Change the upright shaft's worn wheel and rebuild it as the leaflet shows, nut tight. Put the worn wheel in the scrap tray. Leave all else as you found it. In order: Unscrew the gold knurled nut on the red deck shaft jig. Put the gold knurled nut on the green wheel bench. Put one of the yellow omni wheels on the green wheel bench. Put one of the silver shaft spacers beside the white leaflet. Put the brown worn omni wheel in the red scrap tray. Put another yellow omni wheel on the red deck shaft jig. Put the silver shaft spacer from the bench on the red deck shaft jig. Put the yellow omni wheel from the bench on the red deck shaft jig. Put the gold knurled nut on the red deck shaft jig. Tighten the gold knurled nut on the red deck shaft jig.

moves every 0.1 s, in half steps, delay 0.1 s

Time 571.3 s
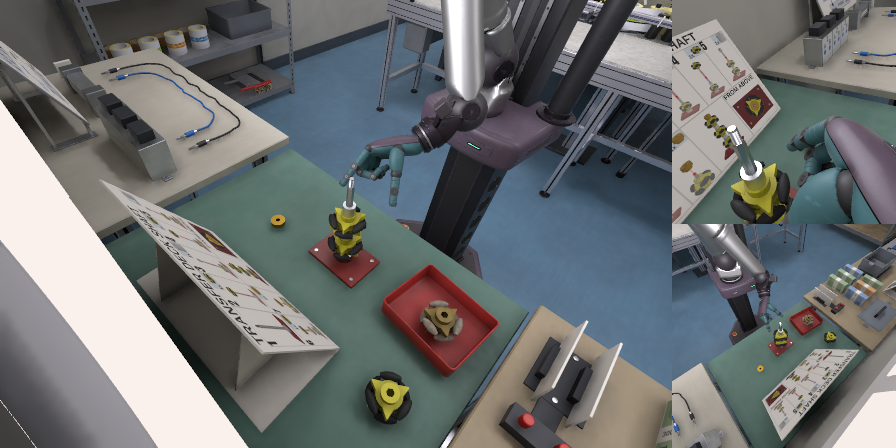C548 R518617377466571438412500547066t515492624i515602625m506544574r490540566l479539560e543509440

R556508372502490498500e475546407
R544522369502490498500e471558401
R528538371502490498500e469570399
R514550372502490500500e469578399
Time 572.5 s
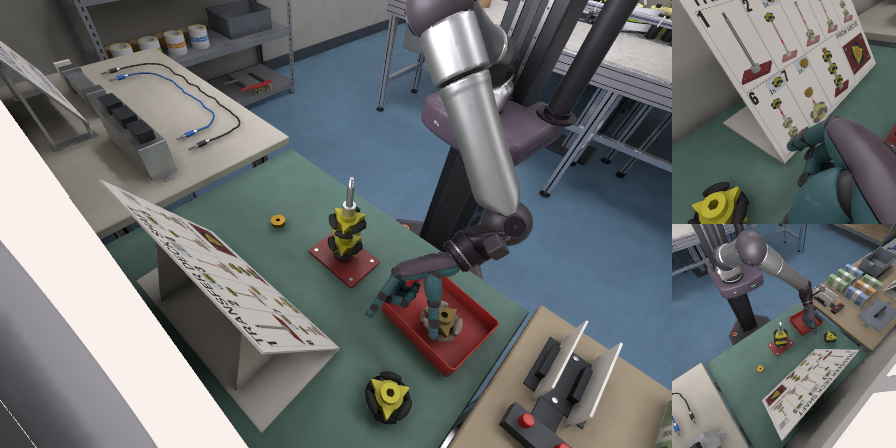C548 R529638315478573435405500532066t515492624i515602625m506543574r490540566l479539560e536542396

R495550462
R496530484
hold
hold
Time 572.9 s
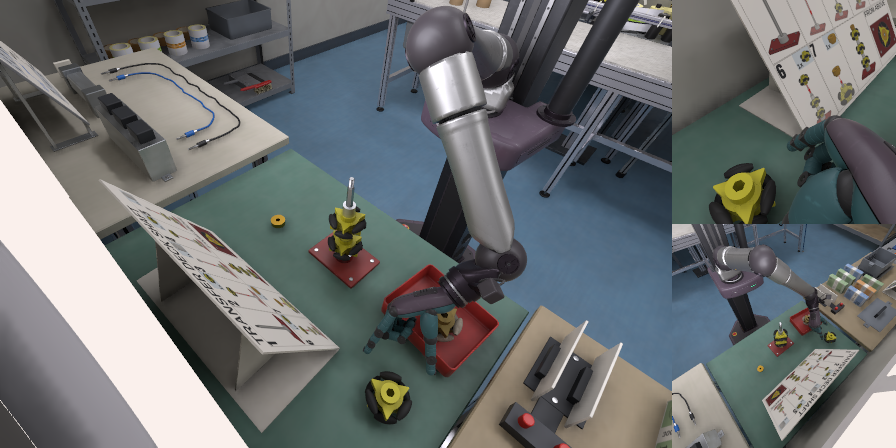C548 R528648306480573435405500530066t515492624i515602625m506543574r490540566l479539560e537552389

hold
hold
R494506490
R489514474
R483524457500500502500
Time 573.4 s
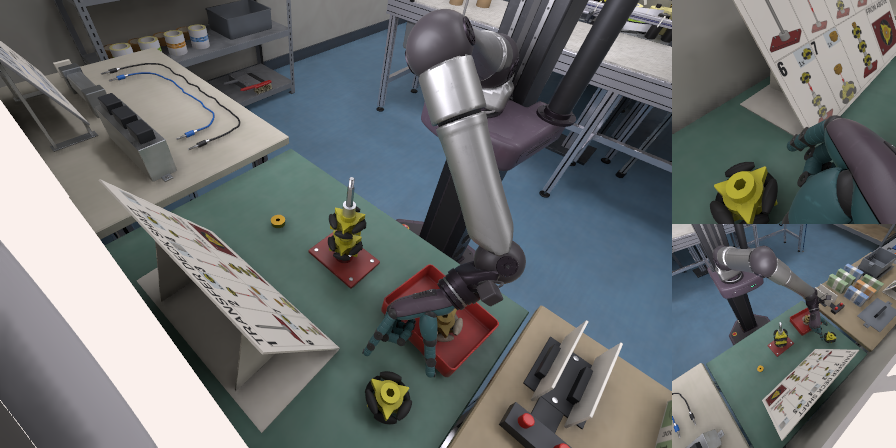C548 R528648305480573435405501530066t515492624i515602625m506543574r490540566l479539560e537552389

R482530449
R485532456
R489530468
R495520482
